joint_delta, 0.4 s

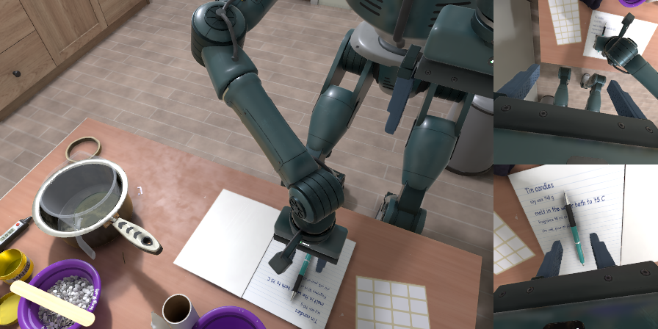R joints 84 6 -110 70 -89 69 -120, 498 1 44, 1 0 -100, 8 -100 0, 45. L joints 120 29 -95 86 -64 102 -122, 464 124 400, 0 0 -100, 0 -100 0, 110. Torso joints 213. Camera 776 87 680, -51 -37 -78, -51 86 -6

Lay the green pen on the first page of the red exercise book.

R583534526590543553536515 L504524503514500510492500 T502
